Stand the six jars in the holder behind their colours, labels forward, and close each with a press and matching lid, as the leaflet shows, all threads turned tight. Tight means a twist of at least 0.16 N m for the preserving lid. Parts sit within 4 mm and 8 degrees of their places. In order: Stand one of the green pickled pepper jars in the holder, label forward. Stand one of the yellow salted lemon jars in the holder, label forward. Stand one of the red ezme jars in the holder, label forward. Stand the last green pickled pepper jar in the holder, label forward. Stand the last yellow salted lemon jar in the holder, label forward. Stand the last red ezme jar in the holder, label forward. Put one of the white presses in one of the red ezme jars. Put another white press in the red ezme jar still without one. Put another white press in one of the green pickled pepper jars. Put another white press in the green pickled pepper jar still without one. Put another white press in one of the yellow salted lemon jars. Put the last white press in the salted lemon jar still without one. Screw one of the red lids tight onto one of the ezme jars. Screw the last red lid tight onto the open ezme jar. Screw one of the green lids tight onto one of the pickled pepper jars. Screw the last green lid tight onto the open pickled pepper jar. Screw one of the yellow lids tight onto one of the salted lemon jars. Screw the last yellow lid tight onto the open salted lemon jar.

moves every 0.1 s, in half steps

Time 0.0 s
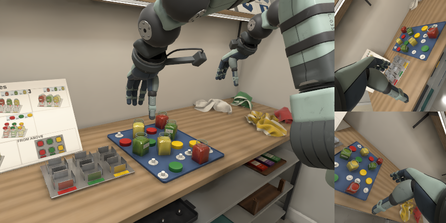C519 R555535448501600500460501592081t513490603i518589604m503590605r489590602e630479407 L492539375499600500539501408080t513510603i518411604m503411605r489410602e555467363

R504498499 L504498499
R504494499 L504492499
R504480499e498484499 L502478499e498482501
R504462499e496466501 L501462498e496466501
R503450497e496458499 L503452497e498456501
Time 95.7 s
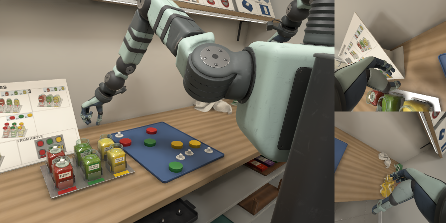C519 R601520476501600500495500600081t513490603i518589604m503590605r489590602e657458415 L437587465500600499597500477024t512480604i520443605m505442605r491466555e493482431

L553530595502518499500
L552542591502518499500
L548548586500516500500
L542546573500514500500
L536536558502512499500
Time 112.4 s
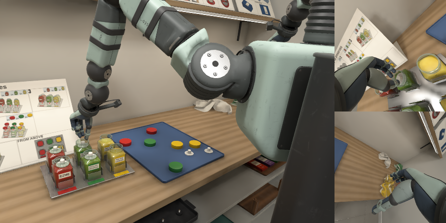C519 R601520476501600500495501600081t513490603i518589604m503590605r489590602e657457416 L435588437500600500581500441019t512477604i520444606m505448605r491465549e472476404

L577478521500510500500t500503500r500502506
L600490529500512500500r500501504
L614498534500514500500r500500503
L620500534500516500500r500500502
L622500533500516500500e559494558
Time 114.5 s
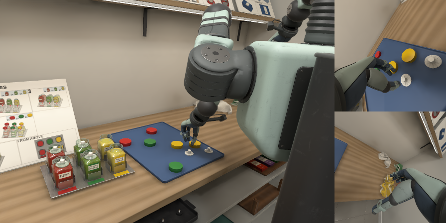C519 R601520476501600500495501600081t513490603i518589604m503590605r489590602e657457415 L532602466500600500549500413024t512479604i520442606m505443605r491466555e539487442

L499500498
L501512498
L502526499
L502536499e490542517
L501538498t500498500i500503500m500502500e479546521
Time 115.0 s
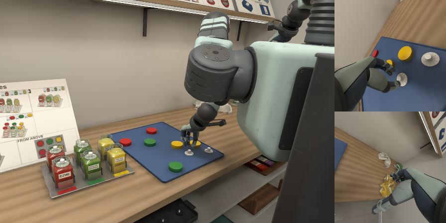C519 R601520477500600500495501600081t513490603i518589604m503590605r489590602e657457415 L532608466500600500549500413024t512479604i520442606m505443605r491466555e539493444

L501532498t500495500i500506500m500505500e482538516
L499522498t500495500i500507500m500505500
Lt500495500i499507500m500505500
L501502498t500496500i499507500m500505500
Lt500496500i500507499m500505500
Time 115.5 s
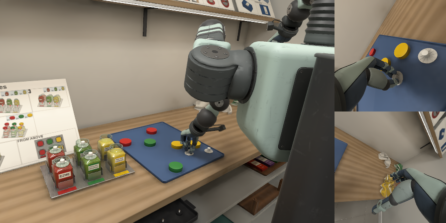C519 R601520476500600500495500600081t513490603i518589604m503590605r489590602e657458415 L532612466500600500549500413009t512473605i520452606m505450605r491466555e537498446

Li500505499m500505500
L499498498t501500500i500501499m500505500
Lt501496499i499503499m500501499
Lt501491497i499505498m500502498r500500499
Lt501489497r500500497
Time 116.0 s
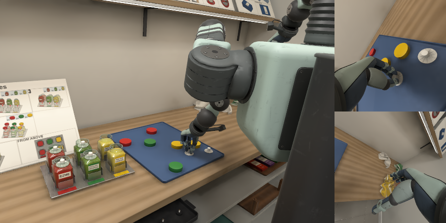C519 R601520477500600499495501600081t513490603i518589604m503590605r489590602e657458415 L532612466500600500549500413006t512472604i521454605m506453605r491466555e537498446

Lm499503498
Lm499504498r500500498
Lr500500498
Lt501492498r500500498
L499496498
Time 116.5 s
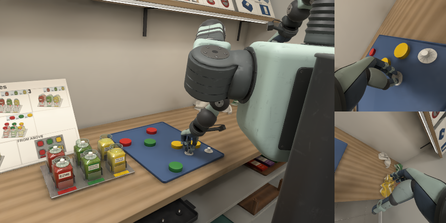C519 R601520477500600500495501600081t513490603i518589604m503590605r489590602e657458415 L532612466500600500549500413005t512471604i521454605m505452605r491466551e537498446

L495476497r500500498
L488456495
L466448489
L439448484500502500500r500499499
L414454477
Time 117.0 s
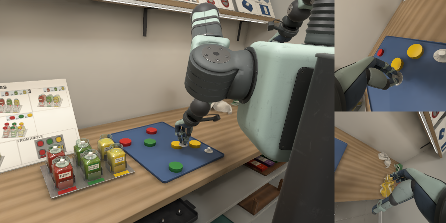C519 R601520476500600500495500600081t513490603i518589604m503590605r489590602e657458415 L523600464500600500548500412005t512471605i521454605m505452605r491466549e530488443

L395460470
L391462463500502500500r500499499
L393462460
L395462455
L397462453
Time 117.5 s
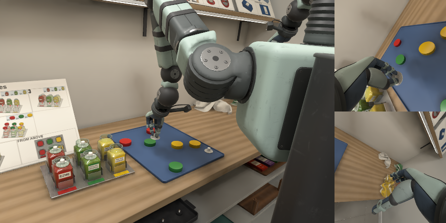C519 R601520477500600499495501600081t513490603i518589604m503590605r489590602e657458415 L494590454500600500547500412005t512471605i521454605m505452605r491464548e495475428

L399462448
L402466443
L405478440500504500500t501490497i498506498m500505498r500499499e445484391
L409486439t501489496e483482436
L421490442t501490497e502484470
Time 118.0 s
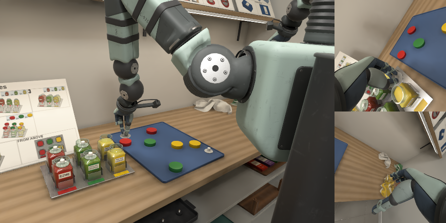C519 R601520476501600500495500600081t513490603i518589604m503590605r489590602e657457416 L468584438501600500546500411005t512471604i520454605m505452605r491464547e474470397

L434494451t502489497e506492492
L454496463501500502500t502490497e507498508
L470496475t502492497i499505498m500504498e507500517
L485498486e504502513
hold
